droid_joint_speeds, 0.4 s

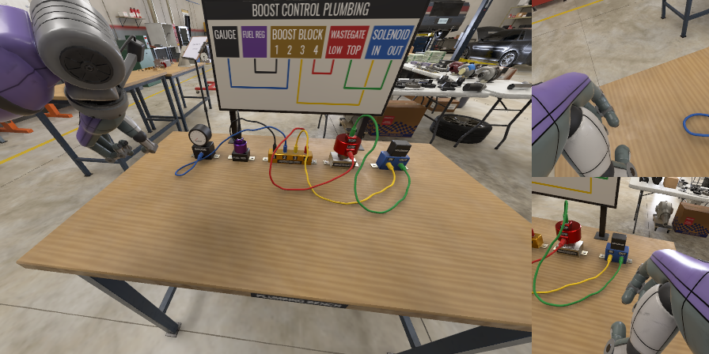R joints 142 103 -84 114 -80 71 -149, 424 -404 1041, 8 40 -91, 98 -19 0, 14, tips 17 27 106, 17 68 108, 6 44 74, -10 40 66. L joints 155 62 -106 117 79 -107 147, 498 311 1023, 32 -16 -93, 1 -99 17, 15, tips 17 -26 106, 17 -68 108, 7 -44 74, -10 -40 66. Torso joints 337. Base. Camera 197 9 1228, 77 8 -63, 10 -100 0

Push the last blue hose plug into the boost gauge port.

done
